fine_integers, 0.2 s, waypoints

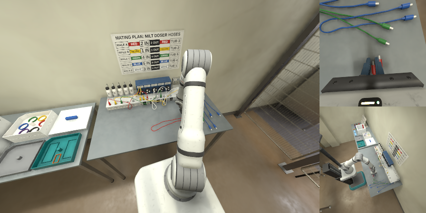R 467 -275 29, -5 -44 -90, -99 13 -1, 13. Base. Head -17 47. Camera 0 126 747, 65 -20 -73, -29 -96 0
46656,-27462,2851,18252,-20873,4348,1254,0,0,0,-2988,8206

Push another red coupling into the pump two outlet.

46607,-27663,1633,18317,-20924,4293,0,-7,0,-2,-2985,8177
